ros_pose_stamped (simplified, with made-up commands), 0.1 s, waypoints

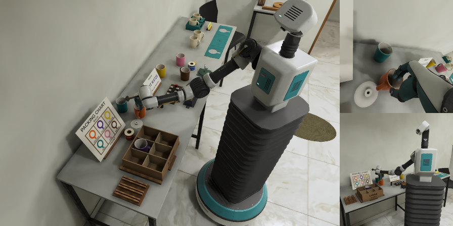R 531 -490 108, 1 3 -100, -9 -100 -3, 26, tips 15 27 124, 24 67 126, 6 67 125, -10 40 66, -21 39 60. Base. Camera 907 563 1227, -34 -60 -73, -88 48 1
pose: {position: {x: 0.5314, y: -0.4903, z: 0.1078}, orientation: {x: -0.999, y: 0.047, z: -0.004, w: 0.016}}
gripper: {position: 0.0258}
thumb: {thumb_x: 0.0151, thumb_y: 0.0266, thumb_z: 0.1242}
index: {index_x: 0.0239, index_y: 0.0674, index_z: 0.1255}
middle: {middle_x: 0.0063, middle_y: 0.0674, middle_z: 0.1250}
ring: {ring_x: -0.0100, ring_y: 0.0401, ring_z: 0.0664}
little: {little_x: -0.0210, little_y: 0.0387, little_z: 0.0598}
base: {forward: 0.0000, left: 0.0000, turn_left: 0.000}

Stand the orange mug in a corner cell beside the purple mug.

pose: {position: {x: 0.5323, y: -0.4898, z: 0.1026}, orientation: {x: -0.999, y: 0.047, z: -0.004, w: 0.016}}
gripper: {position: 0.0253}
thumb: {thumb_x: 0.0153, thumb_y: 0.0268, thumb_z: 0.1242}
index: {index_x: 0.0238, index_y: 0.0674, index_z: 0.1255}
middle: {middle_x: 0.0062, middle_y: 0.0672, middle_z: 0.1257}
ring: {ring_x: -0.0101, ring_y: 0.0403, ring_z: 0.0655}
little: {little_x: -0.0207, little_y: 0.0386, little_z: 0.0598}
base: {forward: -0.0003, left: 0.0002, turn_left: 0.000}
